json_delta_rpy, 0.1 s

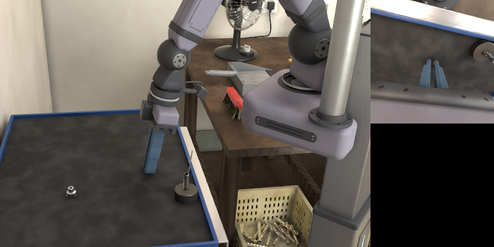R 286 319 16, 13 15 -98, -75 66 1, 9. Camera -334 1076 634, 51 -73 -46, -81 -58 3

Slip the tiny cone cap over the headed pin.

{"arm": {"position": {"x": 0.0, "y": 0.0, "z": 2.1}, "grip": 0.00}}
